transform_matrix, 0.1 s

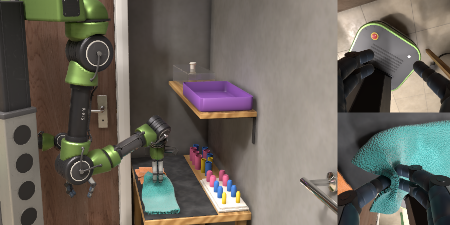R 382 -251 809, -2 -3 -100, -73 -68 3, 2, tips 0 -10 143, 12 10 145, -12 10 145. L 257 60 703, 0 0 -100, 45 -89 0, 56, tips 0 37 145, 12 -36 147, -12 -36 146. Base. Camera -868 -1265 1480, 77 59 -24, 61 -79 0
right matrix: 0.684 -0.729 -0.018 0.382 -0.729 -0.684 -0.025 -0.251 0.006 0.031 -1.000 0.809; gripper: 0.002; thumb: 0.000 -0.010 0.143; index: 0.012 0.010 0.145; middle: -0.012 0.010 0.145
left matrix: 0.892 0.452 0.003 0.257 0.452 -0.892 0.001 0.060 0.003 0.001 -1.000 0.703; gripper: 0.056; thumb: 0.000 0.037 0.145; index: 0.012 -0.036 0.147; middle: -0.012 -0.036 0.146
base: 0.000 0.000 0.000

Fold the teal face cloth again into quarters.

right matrix: 0.684 -0.729 0.037 0.375 -0.730 -0.683 0.030 -0.259 0.004 -0.047 -0.999 0.822; gripper: 0.000; thumb: 0.000 -0.001 0.140; index: 0.012 0.004 0.143; middle: -0.012 0.003 0.142
